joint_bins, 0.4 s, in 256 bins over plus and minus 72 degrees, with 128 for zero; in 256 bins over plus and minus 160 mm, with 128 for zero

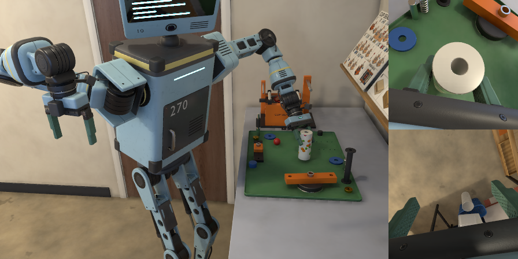R joints 71 138 -40 128 -54 98 -102, 126 -498 1234, 0 1 -100, 97 26 1, 110. L joints -38 102 -2 109 -123 -5 22, 391 434 882, 60 -37 -71, -51 -86 2, 52. Torso joints 506. Base. Camera 926 -921 1627, -60 68 -43, 77 64 -7

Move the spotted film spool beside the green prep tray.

128 128 128 128 128 128 128 255 119 126 136 127 128 128 126 93 128 128 128 128
